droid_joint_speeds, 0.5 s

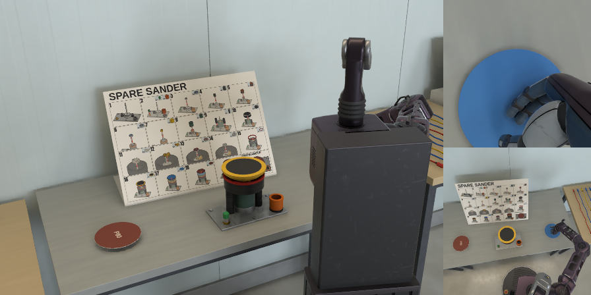R joints 88 32 -123 71 103 -50 165, 589 -164 33, 46 54 -71, -45 -54 -71, 20, tips 13 23 105, 20 56 106, 5 55 105, -8 34 55, -18 33 50. Torso joints 695. Base. Camera -1123 402 952, 91 -6 -42, -8 -100 -4

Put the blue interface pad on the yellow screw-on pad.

[-0.01, -0.01, 0.00, -0.02, 0.01, -0.01, -0.01, 0.67, 0.000, 0.000, 0.000, 0.000, 0.000, 0.000, 0.000, 0.000, 0.000, 0.000, 0.000, 0.000, 0.000, 0.000, 0.000, 0.000, -0.233, -0.079, 0.000]
